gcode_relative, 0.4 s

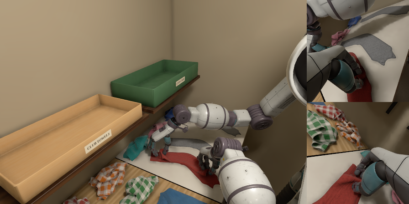R 618 122 810, 2 3 -100, 73 69 3, 24, tips 21 36 153, 30 80 155, 5 80 154. L 349 92 808, 3 -2 -100, -86 50 -3, 17, tips 21 -40 153, 30 -76 154, 6 -78 154. Base. Camera 81 824 1518, 57 -71 -41, -79 -61 -5

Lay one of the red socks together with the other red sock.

T1 G91 G1 X4.1 Y3.2 Z0.2 A0.0 B0.0 C0.0 S30.9
T1 M100 (thumb) -0.1 -3.2 0.0
T1 M100 (index) 0.0 3.2 0.0
T1 M100 (middle) 0.0 3.3 0.0
T2 G91 G1 X-4.3 Y2.2 Z0.1 A0.0 B0.0 C0.0 S25.7
T2 M100 (thumb) 0.1 4.2 0.2
T2 M100 (index) 0.0 -4.2 0.0
T2 M100 (middle) 0.5 -0.6 0.3
